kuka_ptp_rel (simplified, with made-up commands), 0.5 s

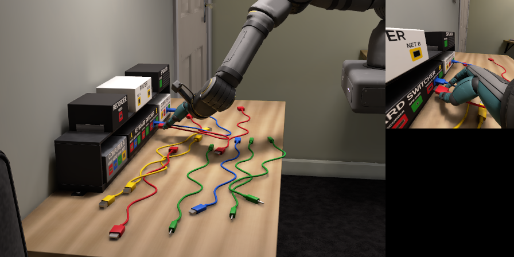R joints -13 78 25 70 77 -73 15, 617 108 801, 74 -7 -67, -2 -100 8, 7, tips 15 25 104, 13 52 105, 6 38 53. Torso joints 581. Base. Camera 320 1387 1165, 17 -95 -28, -98 -18 -1

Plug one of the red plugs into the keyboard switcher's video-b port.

PTP_REL {A1 0.21, A2 0.42, A3 0.30, A4 -1.29, A5 0.36, A6 0.59, A7 -1.10}
GRIP(0.0)
SET_thumb({thumb_x -0.8, thumb_y -10.3, thumb_z 3.9})
SET_index({index_x -2.1, index_y 8.4, index_z 4.2})
